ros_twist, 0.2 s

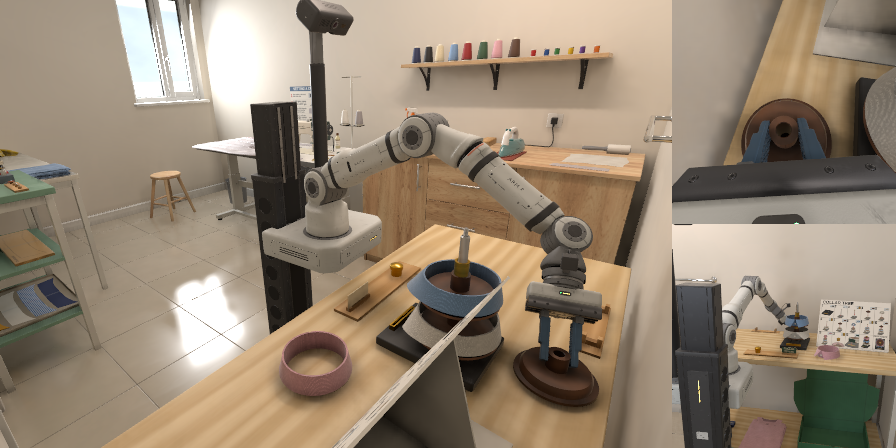R 773 -272 48, 15 -69 -71, -98 -22 0, 33. Base. Camera 774 -897 500, -56 74 -36, 80 59 -3

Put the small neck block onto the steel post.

twist: {linear: {x: -0.011, y: -0.001, z: 0.167}, angular: {x: 0.00, y: 0.00, z: -0.02}}
gripper: {position: 0.000}
cmd_vel: {linear: {x: 0.000, y: 0.000}, angular: {z: 0.00}}
